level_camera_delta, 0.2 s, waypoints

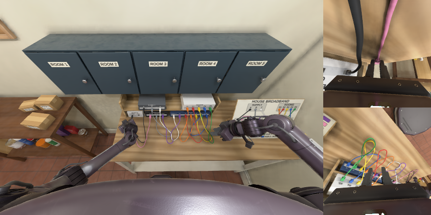R 308 585 275, -32 89 32, -71 0 -70, 25. L -294 751 423, -49 67 56, -75 0 -66, 14. Base. Head 0 52. Camera 768, 0 79 61, 100 0 0

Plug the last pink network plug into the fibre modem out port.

R500500500 L500500500500500500486
